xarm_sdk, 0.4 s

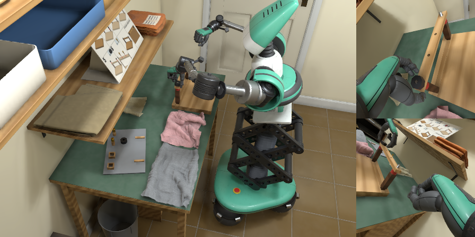R 477 -417 163, 31 41 -86, 53 68 51, 0, tips 35 65 102, 20 42 64, 5 40 64, -10 38 59, -22 37 55. L 502 3 174, 0 0 -100, -70 71 0, 51, tips 15 -14 125, 24 -79 125, 6 -79 125, -10 -40 66, -21 -39 59. Base. Camera 133 1469 1286, 18 -72 -67, -97 -25 0
right.set_servo_cartesian([477.3, -417.1, 163.5, 149.2, -0.4, 142.4])
right.set_gripper_position(0)
right.move_thumb(35.0, 65.3, 102.0)
right.move_index(20.3, 42.2, 63.8)
right.move_middle(5.3, 40.3, 64.0)
right.move_ring(-9.7, 37.9, 59.2)
right.move_little(-21.6, 37.3, 54.9)
left.set_servo_cartesian([502.3, 2.5, 173.7, -179.9, 0.0, -135.6])
left.set_gripper_position(448)
left.move_thumb(15.3, -13.8, 124.7)
left.move_index(23.6, -79.4, 125.3)
left.move_middle(5.7, -79.3, 125.4)
left.move_ring(-9.7, -40.0, 66.2)
left.move_little(-21.4, -39.0, 59.3)
base.move(0.0, 0.0, 0.0)

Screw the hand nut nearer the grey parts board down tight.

right.set_servo_cartesian([477.3, -417.4, 163.3, 149.2, -0.4, 142.4])
right.move_thumb(34.8, 65.5, 102.8)
right.move_index(20.3, 42.2, 63.7)
right.move_middle(5.3, 40.3, 63.8)
right.move_ring(-9.5, 37.3, 59.3)
right.move_little(-21.2, 37.1, 55.1)
left.set_servo_cartesian([502.1, 2.9, 174.2, -179.9, -0.1, -98.6])
left.set_gripper_position(447)
left.move_thumb(15.4, -13.9, 124.7)
left.move_middle(5.7, -79.4, 125.4)
left.move_ring(-9.8, -40.0, 66.3)
left.move_little(-20.7, -39.1, 58.9)
base.move(-0.2, 0.0, 0.0)
